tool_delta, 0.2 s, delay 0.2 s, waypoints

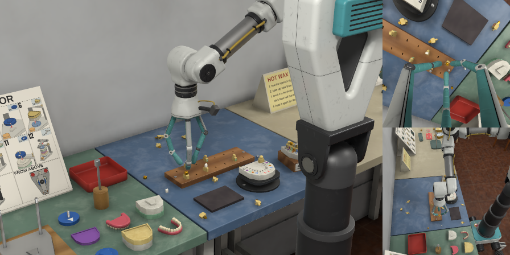R -19 804 1519, 0 100 0, -80 0 -60, 27, tips 0 -20 200, 17 10 199, -17 10 200. Base. Camera 869, 0 42 91, 100 1 0

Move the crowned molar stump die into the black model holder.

R500500511500500501499t500499500i500500500m500500500
